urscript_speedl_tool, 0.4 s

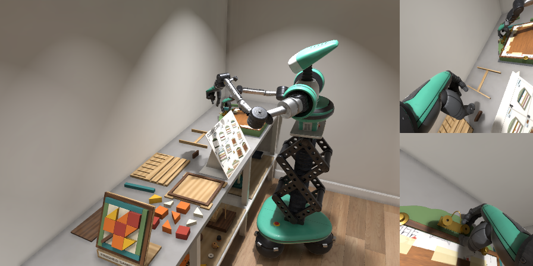R 211 1016 2516, 2 100 0, -83 1 56, 25, tips 15 27 124, 24 67 125, 5 67 125, -10 40 61, -22 41 54. L 94 740 1970, 0 100 0, 52 0 -86, 20, tips 15 -22 124, 15 -71 125, 6 -43 74, -10 -41 66, -21 -39 60. Base. Camera 1089, 0 43 90, 100 0 0

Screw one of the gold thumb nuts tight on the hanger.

speedl(in_tool([-0.003, 0.004, -0.001, -0.02, 0.00, -1.65]), a=5) # right
rq_move(188) # right
set_thumb([0.000, 0.003, 0.000]) # right
set_index([0.000, 0.000, 0.000]) # right
set_middle([0.002, 0.002, -0.001]) # right
set_ring([0.000, 0.000, 0.006]) # right
set_little([0.001, -0.002, 0.011]) # right
speedl(in_tool([0.000, 0.000, 0.000, 0.00, 0.00, 0.00]), a=5) # left
rq_move(203) # left
set_thumb([0.000, 0.000, 0.000]) # left
set_index([0.000, 0.000, 0.000]) # left
set_middle([0.000, 0.000, 0.000]) # left
set_ring([0.000, 0.000, 0.000]) # left
set_little([0.000, 0.000, 0.000]) # left
set_base([0.000, 0.000, 0.000])
